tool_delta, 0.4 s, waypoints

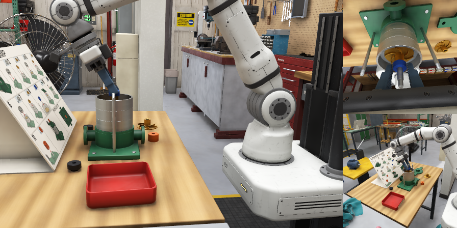R -150 153 850, 50 86 8, -15 -1 99, 31. Camera 319, 1 25 97, 100 -3 0

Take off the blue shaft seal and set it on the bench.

R498499497501500500469
